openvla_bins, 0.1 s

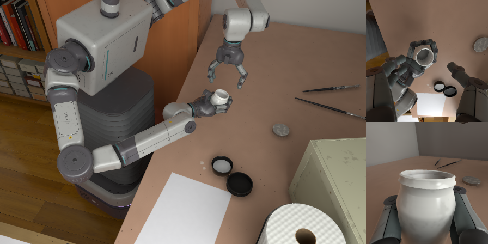R 175 -86 1250, 86 -26 44, 50 64 -58, 0, tips 0 -9 140, 12 4 141, -12 -1 141. L 154 -147 1159, -3 69 72, 91 31 -26, 84, tips 0 51 145, 12 -50 146, -12 -49 147. Camera 1728, 1 -70 -71

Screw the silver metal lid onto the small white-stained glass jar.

128 125 135 124 127 127 1 128 128 128 128 128 128 128 128 128 139 133 128 131 125 125 158 128 131 128 128 126 128 128 126 128
